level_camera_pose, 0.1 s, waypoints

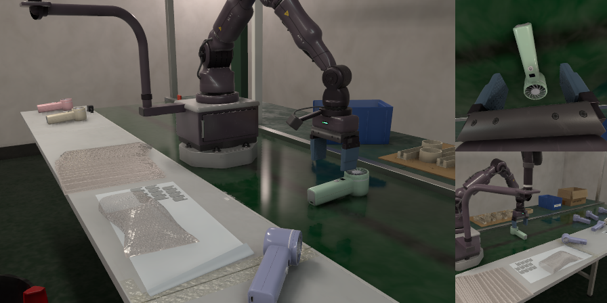R 231 279 917, 0 100 0, -49 0 87, 85. Camera 1114, -1 27 96, 100 2 0
R558570479500600500451500587085

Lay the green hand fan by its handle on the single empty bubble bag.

R560580479500600500451500587055
